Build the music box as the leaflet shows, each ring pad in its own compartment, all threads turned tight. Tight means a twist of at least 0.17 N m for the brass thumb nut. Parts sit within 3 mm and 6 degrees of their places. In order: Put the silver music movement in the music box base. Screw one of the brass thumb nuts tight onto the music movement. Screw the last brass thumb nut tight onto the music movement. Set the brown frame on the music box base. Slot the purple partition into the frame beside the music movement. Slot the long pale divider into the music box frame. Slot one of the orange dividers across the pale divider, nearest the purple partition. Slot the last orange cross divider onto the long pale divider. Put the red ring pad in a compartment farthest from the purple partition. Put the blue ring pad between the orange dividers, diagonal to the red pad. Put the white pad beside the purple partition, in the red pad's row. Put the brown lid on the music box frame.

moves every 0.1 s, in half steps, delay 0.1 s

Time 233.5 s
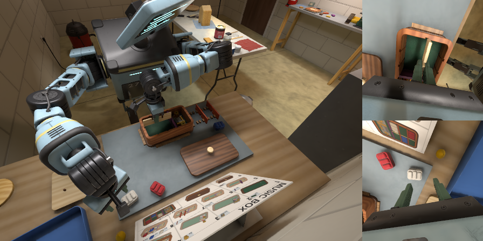C550 R454643288500600501450500413053e399596342 L475645375500600500454500589005e542583411

L472492554e496478508
L474504554e495486504
L479514543
L488520525
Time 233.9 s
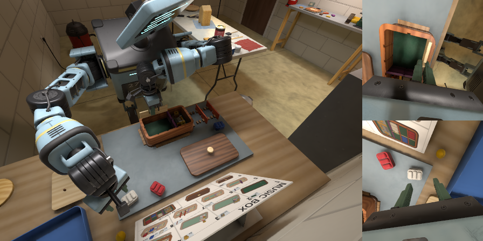C550 R454643288500600501450500413053e399596342 L469645386501600500454500589005e540579412

L493522511
L499518503
L501512502
hold
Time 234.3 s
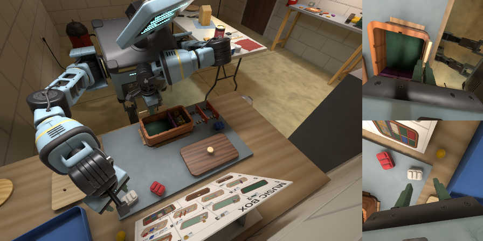C550 R454643288500600500450500413053e399596342 L468648387501600500454500589005e540580411

L500510500501500502500
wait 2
L502506499
L501500497
L507494489
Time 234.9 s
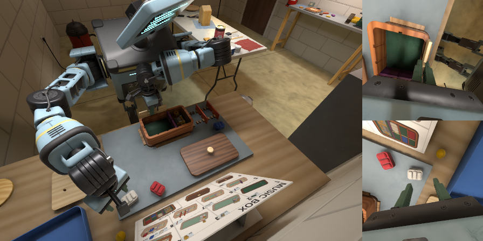C550 R454643288500600500450500413053e399596342 L468648387501600500454500589005e540581411

L512486479
L518488462
L524494449
L526502448e504508499
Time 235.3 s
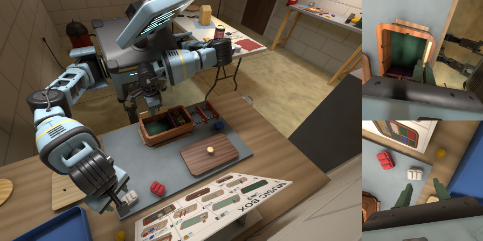C550 R454643288500600500450500413053e399596342 L471646383500600501454499589005e541581411

L523506456e502504499
L513506472e501506497
L505506485
hold
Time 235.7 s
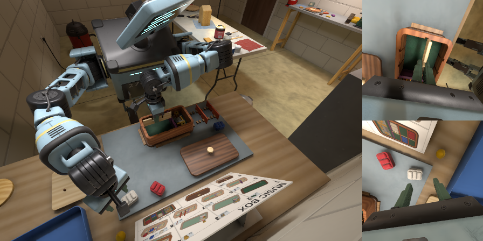C550 R454643288500600500450500413053e399596342 L475647374500600501454499589005e542583411

hold
hold
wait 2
L500504500
L500508500
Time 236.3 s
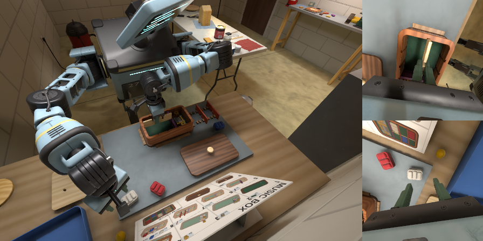C550 R454643288500600500450500413053e399596342 L476647373500600500454500589005e542584411

L500510500
L500508500
hold
L500502500
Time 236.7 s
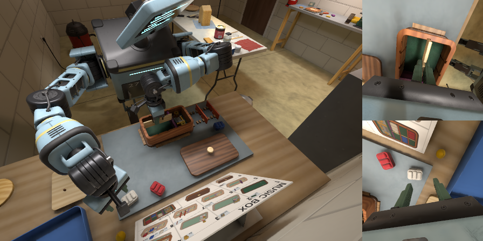C550 R454643288500600500450500413053e399596342 L476649373500600500454500589005e542585410

hold
hold
L500502500
L500504500
L500510500
